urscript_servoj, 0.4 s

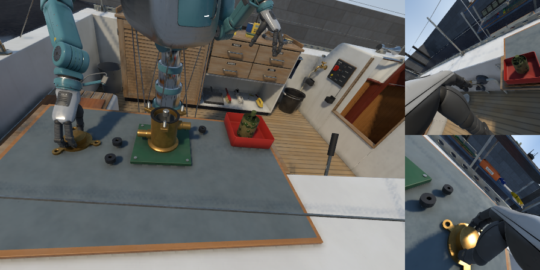R joints -38 29 20 98 7 -36 52, 204 -539 34, 0 0 -100, 69 -72 0, 47, tips 15 16 124, 24 78 125, 5 78 125. L joints 6 7 -15 143 -4 -107 15, 369 179 285, 0 0 -100, -100 0 0, 96, tips 15 12 123, 21 -106 124, 4 -106 125. Torso joints 375. Base. Camera 720 -654 464, -43 65 -63, 73 66 19
servoj([-0.6683, 0.4986, 0.3519, 1.7074, 0.1163, -0.6357, 0.9118]) # right
rq_move(129) # right
set_thumb([0.015, 0.016, 0.124]) # right
set_index([0.024, 0.078, 0.125]) # right
set_middle([0.005, 0.078, 0.125]) # right
servoj([0.1116, 0.1160, -0.2667, 2.4899, -0.0630, -1.8697, 0.2657]) # left
rq_move(0) # left
set_thumb([0.015, 0.012, 0.123]) # left
set_index([0.021, -0.106, 0.124]) # left
set_middle([0.004, -0.106, 0.125]) # left
set_torso([0.375])
set_base([0.000, 0.000, 0.0000])

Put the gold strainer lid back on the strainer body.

servoj([-0.7792, 0.5374, 0.4411, 1.9345, 0.1837, -0.7885, 0.9265]) # right
rq_move(169) # right
set_thumb([0.018, 0.055, 0.112]) # right
set_index([0.022, 0.058, 0.121]) # right
set_middle([0.005, 0.059, 0.119]) # right
servoj([0.1097, 0.1167, -0.2654, 2.4890, -0.0618, -1.8670, 0.2656]) # left
set_base([0.000, 0.000, 0.0001])
